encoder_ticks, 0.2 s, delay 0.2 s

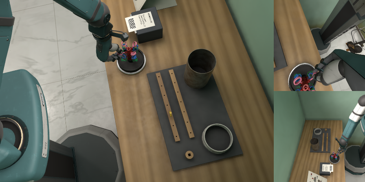R joints -46 43 114 26 -161, 389 300 127, 50 24 -83, -74 -38 -56, 0, tips 15 41 124, 24 51 125, 6 53 126. Torso joints 791. Base. Camera 418 -187 945, 1 36 -93, 97 -22 -8
1530,2540,3345,2345,216,0,15,41,124,24,51,125,6,53,126,791,0,0,2048

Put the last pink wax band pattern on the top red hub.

1527,2553,3334,2340,242,0,16,48,122,23,48,124,6,48,124,791,0,0,2048
